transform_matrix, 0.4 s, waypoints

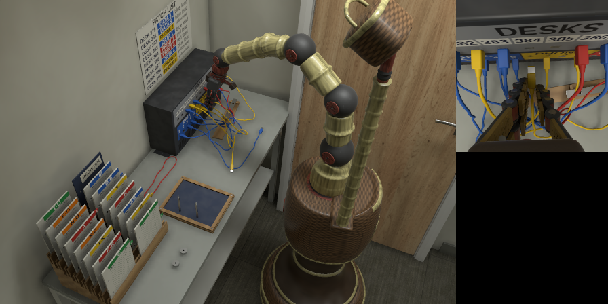R 608 -304 972, 24 -5 -97, -21 -98 0, 13. Camera 166 1292 2308, 15 -69 -71, -98 -22 0
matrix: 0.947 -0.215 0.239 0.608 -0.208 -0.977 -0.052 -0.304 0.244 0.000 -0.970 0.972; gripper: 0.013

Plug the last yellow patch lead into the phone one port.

matrix: 0.946 -0.214 0.242 0.618 -0.206 -0.977 -0.057 -0.306 0.248 0.004 -0.969 0.914; gripper: 0.000
